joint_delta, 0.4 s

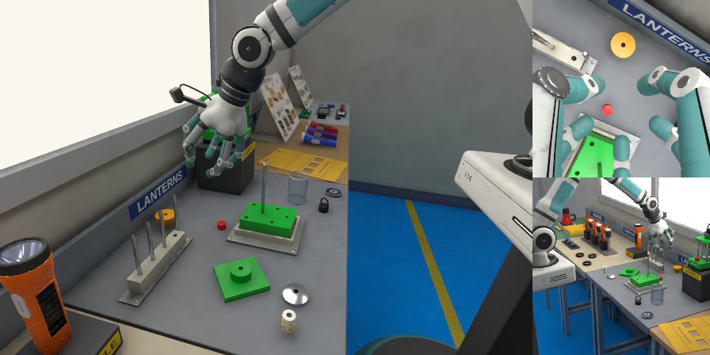R joints 1 29 99 -1 28 119, 712 -12 183, 41 -1 -91, -46 -87 -19, 59, tips 0 -38 147, 36 -12 146, 22 31 147, -22 31 147, -36 -11 147. Torso joints 657. Camera 492 548 428, 13 -89 -43, -98 -17 5

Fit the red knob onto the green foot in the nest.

R502520523504456661501t500500500i500500500m500500500r500500500l500500500
